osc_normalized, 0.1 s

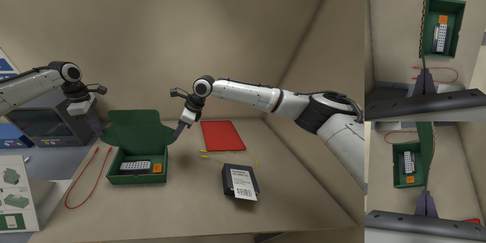R 555 -63 177, 15 36 -92, 92 -40 0, 2. L 606 273 197, 0 0 -100, -99 -11 0, 2. Base. Camera 154 -16 572, 77 -14 -62, -18 -98 0

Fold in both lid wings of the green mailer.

[-0.040, 0.029, 0.002, 0.000, -0.008, -0.188, 0.95, -0.041, -0.012, -0.001, 0.004, -0.006, 0.190, 0.95, 0.000, 0.000, 0.000]
